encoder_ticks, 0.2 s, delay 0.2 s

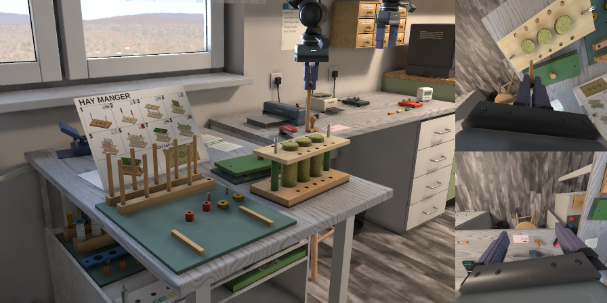R joints 64 73 -85 143 -84 -20 158, 254 -299 1152, 0 0 -100, 0 100 0, 94. L joints 66 49 -108 130 -70 -35 124, 250 204 1052, 1 0 -100, 69 73 0, 11. Torso joints 685. Base. Camera -493 1309 1253, 67 -68 -30, -71 -71 0
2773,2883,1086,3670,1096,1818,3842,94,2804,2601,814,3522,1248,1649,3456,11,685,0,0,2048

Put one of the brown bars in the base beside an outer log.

2773,2883,1086,3670,1096,1818,3842,94,2791,2597,812,3505,1264,1641,3439,0,685,0,0,2048
